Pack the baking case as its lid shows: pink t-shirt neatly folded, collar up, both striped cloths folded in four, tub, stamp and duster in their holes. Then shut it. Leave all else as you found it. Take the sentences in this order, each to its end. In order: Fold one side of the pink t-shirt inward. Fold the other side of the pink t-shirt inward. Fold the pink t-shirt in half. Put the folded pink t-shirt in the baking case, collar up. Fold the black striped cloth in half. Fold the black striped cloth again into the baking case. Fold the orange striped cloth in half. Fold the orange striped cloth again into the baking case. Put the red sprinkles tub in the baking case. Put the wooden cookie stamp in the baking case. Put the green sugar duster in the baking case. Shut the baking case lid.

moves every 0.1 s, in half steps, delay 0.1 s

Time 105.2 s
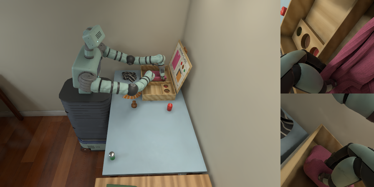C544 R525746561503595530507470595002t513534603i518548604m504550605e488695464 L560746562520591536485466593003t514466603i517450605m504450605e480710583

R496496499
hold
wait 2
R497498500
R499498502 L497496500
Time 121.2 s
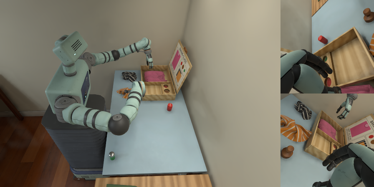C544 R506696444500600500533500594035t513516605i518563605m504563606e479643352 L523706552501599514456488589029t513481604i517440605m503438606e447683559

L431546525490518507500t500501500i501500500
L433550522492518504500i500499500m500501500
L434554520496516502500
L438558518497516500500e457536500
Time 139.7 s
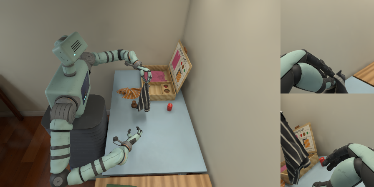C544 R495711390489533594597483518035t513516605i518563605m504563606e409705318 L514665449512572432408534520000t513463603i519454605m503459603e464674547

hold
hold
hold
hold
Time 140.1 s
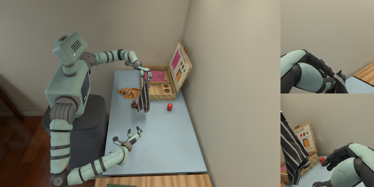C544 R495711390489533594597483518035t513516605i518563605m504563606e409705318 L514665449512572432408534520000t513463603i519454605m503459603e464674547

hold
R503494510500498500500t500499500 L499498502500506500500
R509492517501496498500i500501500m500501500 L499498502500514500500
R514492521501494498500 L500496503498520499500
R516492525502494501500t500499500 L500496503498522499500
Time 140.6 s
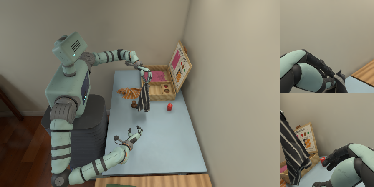C544 R496711392488533594597483519035t512515605i518563605m504563606e411705319 L514665449508572432409534524000t513463603i519454605m503459603e464674547

R518490526502492501500 L500498503500524500500
R519488527503492500500t500498500i500501500m500501500 L502498501500526500500e503508492
R520488530503492500500 L500496500500528500500
R521488531502490501500i500502500m500502500 L500496500500530500500
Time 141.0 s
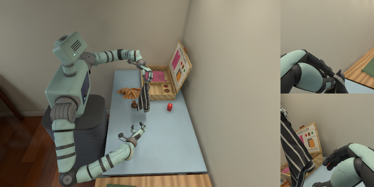C544 R500709398482531593595483524037t512515605i518564605m503564606e419707321 L514665449496572431415534540000t513463603i519454605m503459603e464674547

R523488533502490501500i500501500 L502498501500532500500
R523488533503492500500t500499500i500501500 L500498500500532500500
R523488533503492500500i500501500 L500496500498530499500m500502500
R521488531503490500500t500498500m500501500 L498496499498530499500
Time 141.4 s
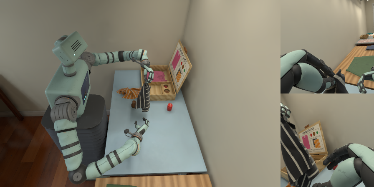C544 R505707405475529592593483531040t512513605i518565605m503566606e429708325 L515665449479572434427534560000t513463603i519454605m503459603e466676543

R520488530503492500500i500501500 L498496499500530500500
R518490529502492501500i500501500 L500496500500528500500
R518490526502492501500 L500496500500524500500t502487494i498511495
R517490523502494501500i500501500 L498496499500522500500
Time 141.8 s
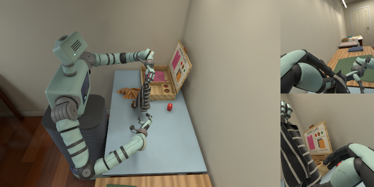C544 R510706412468527591591483537042t512512605i518566605m503567606e438708330 L515665449465572440442534574000t513463603i519454605m503460604e470676537

R514490521503496500500 L497498500500520500500
R511492519501496498500 L497498500500516500500t502487495
R504494511500496500500 L497496500501508498500
L497496500
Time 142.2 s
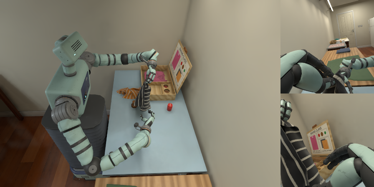C544 R513704416464526590589482541043t512512605i518567605m503567606e444708334 L515665449456572446454534582000t512462603i517454605m503460604e473675532

hold
hold
Lm501502499
hold
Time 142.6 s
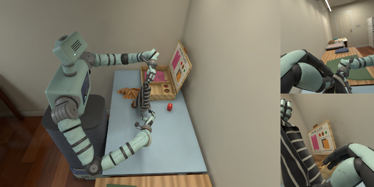C544 R513704417463526589589482542043t512512605i518567605m503567606e445708334 L514665449456572446455534583000t512462603i517453605m503459604e473675532

hold
hold
hold
hold
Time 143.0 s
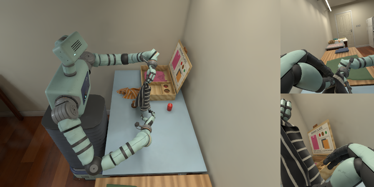C544 R514704417463526589589482542043t512512605i518567605m503567606e445708334 L515665449456572446455534583000t512462603i517454605m504459604e473675532

hold
hold
hold
hold
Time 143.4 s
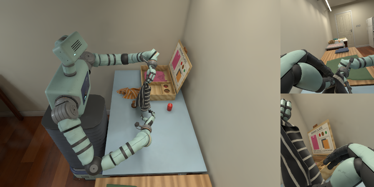C544 R514704417463526589589482542043t512512605i518567605m503567606e445708334 L515665449456572446455534583000t512462603i517454605m504459604e473675532

hold
hold
L497498500498502499500
hold
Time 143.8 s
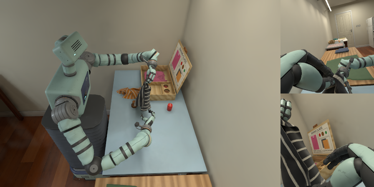C544 R514704417463526589589482542043t512512605i518567605m503567606e445708334 L515665449456572446456534583000t512462603i517454605m504459604e473675532

hold
hold
hold
hold
R496500509
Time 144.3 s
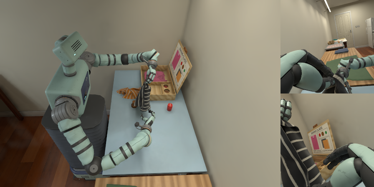C544 R514704417463526589589482542043t512512605i518567605m503567606e445708334 L515665449456572446456535583000t512462603i517454605m504459604e473675532

R495502519t501501500m500499500
R492502527t501505499i500497499m500498499
R491504531t500503500i500498500m500497500
R491504531500502500500t500503500i500498500m500498500
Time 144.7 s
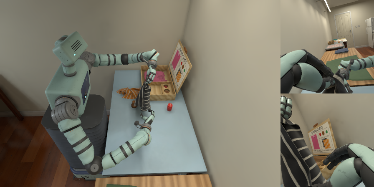C544 R513705420463526589589482542041t513513605i518567605m503566606e445709336 L515665449456572446456535583000t512462603i517454605m504459604e473675532

R490504530t500507499i500495500m500497499
R491504526t500501500i500499500m500499500 L497496500
R493502522t500506499i500496499m500497499
Rt500497500i500501500m500500501
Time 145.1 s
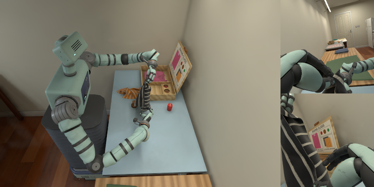C544 R511707427464526590589483541032t513518604i518563605m503563605e446711338 L515665449456572446456535583000t512462603i517454605m504459604e473675532

hold
R497496500
hold
hold
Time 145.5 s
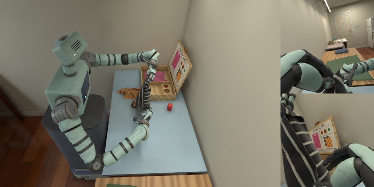C544 R511707428464526590589483541035t513516604i518563605m503563606e446711339 L515665449456572446456535583000t512462603i517454605m504459604e473675532

R496500509m500499499
R494504518t500501500i500499500
R491504521500498500500t500504500i500498500m500498499
R490504523t500502500m500498500
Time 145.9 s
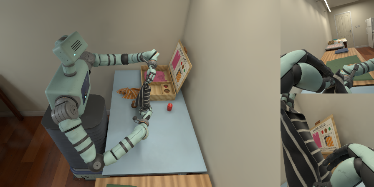C544 R510708431463526590589483541034t513516604i518563605m504562605e446712339 L515665449456572446456535583000t512462603i517454605m504459604e473675532

R490504523t500502500i500499500m500499500
R490502520t500506500i500496500m500498500
R493500515t500499500i500499500m500500501
R494500511t500504500i500497500m500498500
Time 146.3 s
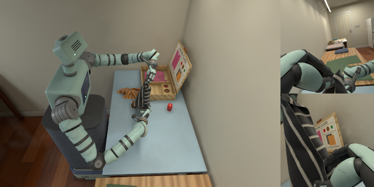C544 R509709435463525589589483542028t513520604i518560605m504561605e447713342 L515665449456572446456535583000t512462603i517454605m504459604e473675532

Rt500499500i500499500
R496498502t500504500i500497500
Rt500499500i500500501
Rt500504500i500498500m500498500
Rt500498500i500501500m500499500
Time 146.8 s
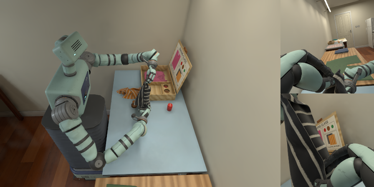C544 R508709436463526589589483542024t513521604i518558605m504559605e447713342 L515665449456572446456535583000t512462603i517454605m504459604e473675532

hold
Rm500501500
hold
Rt500501500i500499500m500499500
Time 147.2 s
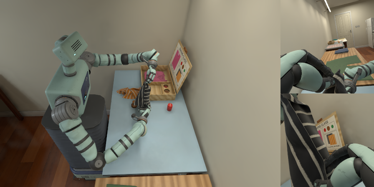C544 R508709436463526589589483542026t513520604i518559605m504558605e447713342 L515665449456572446456535583000t512462603i517454605m504459604e473675532

Rt500504500i500495500m500495500
hold
Ri500495500m500495500
Rt500503500
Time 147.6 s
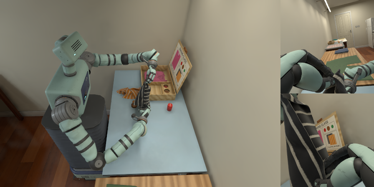C544 R508709436463526589589483542020t513522604i518555605m504555605e447713342 L515665449456572446456535583000t512462603i517454605m504459604e473675532

Rt500503500
Rt499500500i500499500
Rt500505499i500495499m500498499
Rt500502500i500498500m500498500
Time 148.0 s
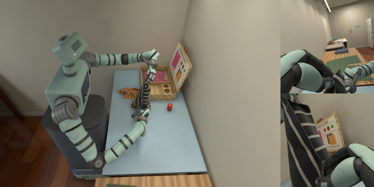C544 R508709436463526589589483542015t513525604i518553605m504552605e447713342 L515665449456572446456535583000t512462603i517454605m504459604e473675532

Rt500503500i500496500m500496500
Rt500502501i500497501
Rt500503500i500496500m500496500
Rt500503500i500495500m500496500
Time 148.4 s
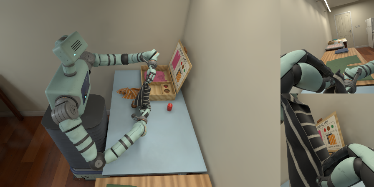C544 R508709436463526589589483542008t513528604i518549605m504549605e447713342 L515665449456572446456535583000t512462603i517454605m504459604e473675532

Rt500504500i500494499m500496500
Rt500504500m500496500
Rt500504500i500495499m500495500
Rt500504500i500496499m500495500
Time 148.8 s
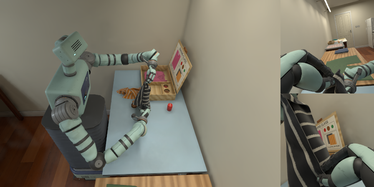C544 R508709436463526589589483542000t513531604i518543605m504545605e447713342 L515665449456572446456535583000t512462603i517454605m504459604e473675532

Rt500505500m500495500
Rt500506500i499496499m500495500
Rt500507499
Rt501507498i499497499m500497498
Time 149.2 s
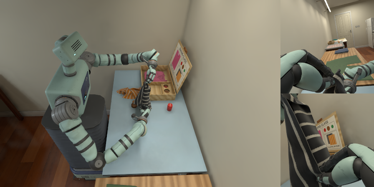C544 R508709436463526589589483542000t512532606i518542605m503541606e447713342 L515665449456572446456535583000t512462603i517454605m504459604e473675532

Rt501515495i499492497m500494497
Rt502521492i498488495m501492496
Rt502522492i498488495
Rm501493496
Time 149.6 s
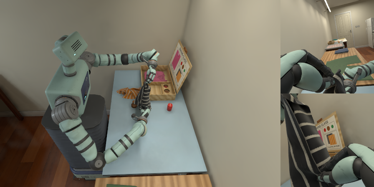C544 R508709436463526589589483542000t512534605i516541605m504539606e447713342 L515665449456572446456535583000t512462603i517454605m504459604e473675532

hold
hold
Ri495492496
hold
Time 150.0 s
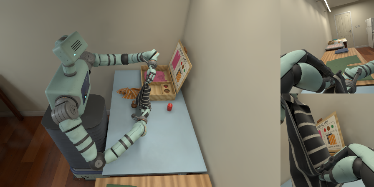C544 R508709436463526589589483542000t512535605i521538604m502539606e447713342 L515665449456572446456535583000t512462603i517454605m504459604e473675532

Rt503520492
hold
hold
hold
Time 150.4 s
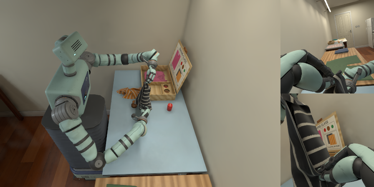C544 R508709436463526589589483542000t512535605i520538604m502539606e447713342 L515665449456572446456535583000t512462603i517454605m504459604e473675532

hold
hold
hold
hold
hold
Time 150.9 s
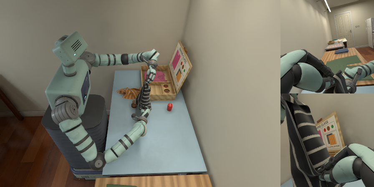C544 R508709436463526589589483542000t512535605i520538604m502539606e447713342 L515665449456572446456535583000t512462603i517454605m504459604e473675532

hold
hold
hold
hold
R498492493497502498500 L497498500503496500500
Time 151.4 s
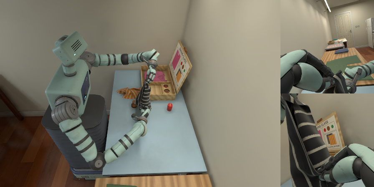C544 R508709436463526589589483542000t512535605i520538604m502539606e447713342 L515665449456572446456535583000t512462603i517454605m504459604e473675532

R498488486492504494500 L496500499504490498500
R497486480490504493500 L494500498504488495500
R497486478489506491500 L494500498502488494500
R497484475487506490500 L494502498504486495500
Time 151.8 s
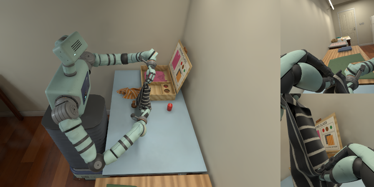C544 R508708433466531589589481541000t512536605i520538604m502539606e447711339 L514665449460574445452534581000t512462603i517453605m504459604e472675534

R498482473484506491500 L495504496504484495500
R498482470483508489500 L495506496505484494500
R497482468484508488500 L492506497505484494500
R498480466484508488500 L492506497505482494500
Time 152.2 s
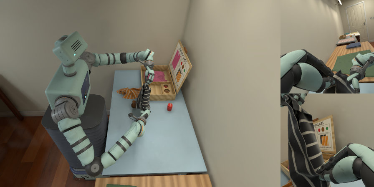C544 R508705427474543586590479538000t511536605i520538604m502538606e446703331 L514667448470577444444534576000t512462603i517453605m504459604e470676537

R498478463483508487500 L492508497506482492500
R498478460483508487500 L494510495506482492500
R498480460481508488500e490454467 L494512495506480492500
R499480462480508487500 L494514495506480492500
